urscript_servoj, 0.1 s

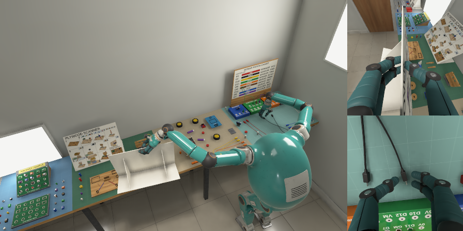R joints 82 77 -52 93 89 -90 -51, 540 -338 853, 2 3 -100, 6 100 3, 25, tips 0 -22 145, 12 21 146, -12 21 146. L joints 80 135 -53 72 -103 73 -40, 288 850 1216, 15 77 -62, 98 -18 2, 0, tips 0 5 145, 12 -11 145, -12 -7 145. Torso joints 397. Base. Camera -685 892 2305, 72 -21 -66, -35 -93 -8
servoj([1.4383, 1.3474, -0.9095, 1.6311, 1.5565, -1.5632, -0.8935]) # right
rq_move(204) # right
set_thumb([0.000, -0.022, 0.145]) # right
set_index([0.012, 0.021, 0.146]) # right
set_middle([-0.012, 0.021, 0.146]) # right
servoj([1.4030, 2.3495, -0.9302, 1.2535, -1.7929, 1.2768, -0.6924]) # left
rq_move(255) # left
set_thumb([0.000, 0.005, 0.145]) # left
set_index([0.012, -0.011, 0.145]) # left
set_middle([-0.012, -0.007, 0.145]) # left
set_torso([0.397])
set_base([0.000, 0.000, 0.0000])

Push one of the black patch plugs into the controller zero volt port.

servoj([1.4207, 1.4044, -0.8759, 1.7324, 1.5266, -1.5184, -0.6163]) # right
rq_move(205) # right
set_index([0.012, 0.020, 0.146]) # right
servoj([1.4024, 2.3507, -0.9278, 1.2548, -1.7932, 1.2790, -0.6925]) # left
set_thumb([0.000, -0.021, 0.128]) # left
set_index([0.012, 0.012, 0.134]) # left
set_middle([-0.012, 0.021, 0.128]) # left
